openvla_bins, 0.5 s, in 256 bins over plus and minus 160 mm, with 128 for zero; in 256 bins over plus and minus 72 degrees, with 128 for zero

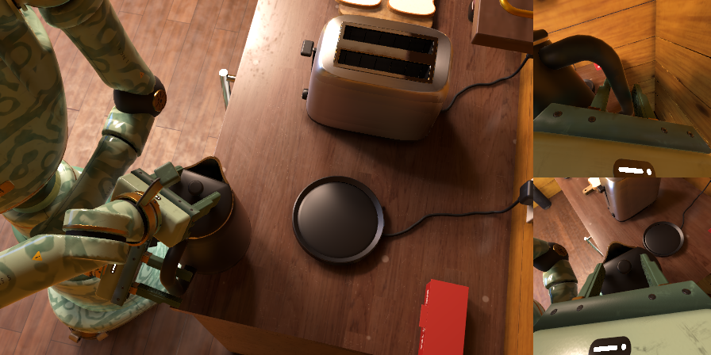R -111 14 825, 44 -28 85, 80 54 -24, 63. L -143 181 887, 93 38 3, -38 92 11, 37. Camera 1045, -2 -38 -93

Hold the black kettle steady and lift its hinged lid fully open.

128 128 128 128 128 128 53 128 128 128 128 128 128 0
